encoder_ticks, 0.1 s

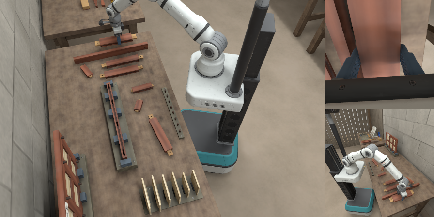R joints 22 55 79 0 45 133, 653 -246 65, 0 0 -100, 41 -91 0, 60. Torso joints 551. Base. Camera 138 1111 1334, 9 -56 -82, -99 -16 0
2304,2675,2950,2047,2565,3562,60,551,0,0,2048

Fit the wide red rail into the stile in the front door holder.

2304,2671,2950,2047,2569,3562,50,551,0,0,2048
